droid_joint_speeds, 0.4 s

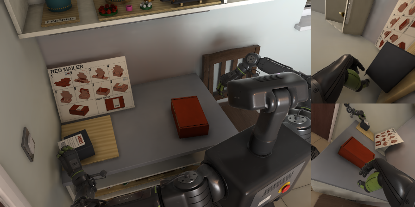R joints 75 69 -71 86 115 -70 -55, 489 -341 922, 2 3 -100, 41 91 3, 15, tips 15 32 125, 24 62 125, 6 62 125, -10 40 66, -21 39 59. L joints 61 67 -102 77 -68 -56 143, 604 502 865, 86 31 -39, -46 18 -87, 17, tips 15 -24 124, 15 -69 125, 6 -44 75, -10 -40 66, -21 -39 60. Torso joints 363. Base. Camera -242 477 1794, 66 -36 -66, -50 -86 -3

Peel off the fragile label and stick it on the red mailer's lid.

[0.00, 0.00, 0.00, 0.00, 0.00, 0.00, 0.00, 0.84, 0.000, 0.000, 0.000, 0.000, 0.000, 0.000, 0.000, 0.000, 0.000, 0.000, 0.000, 0.000, 0.000, 0.000, 0.000, 0.01, -0.10, 0.02, -0.18, -0.03, 0.06, 0.08, 0.82, 0.000, 0.000, 0.000, 0.000, 0.000, 0.000, 0.000, 0.000, 0.000, 0.000, 0.000, 0.000, 0.000, 0.000, 0.000, 0.000, 0.000, 0.000, 0.000]
